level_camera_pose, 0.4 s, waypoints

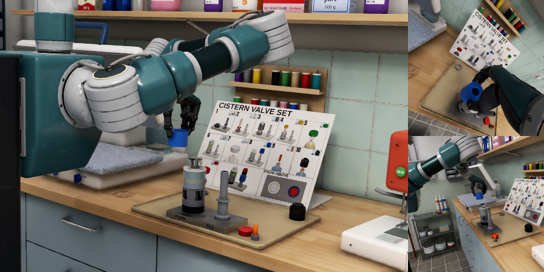R -57 243 1447, 0 100 2, 62 -1 78, 45, tips 15 15 124, 24 75 125, 6 76 125, -10 41 56, -22 42 51. Base. Camera 469, 1 17 99, 100 -4 0
R486561612500600502562499578045t500500500i500500500m500500500r500500500l500500500 B500500500

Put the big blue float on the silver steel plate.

R507559594500600501562499578030t501513498i499494499m500493499r499501499
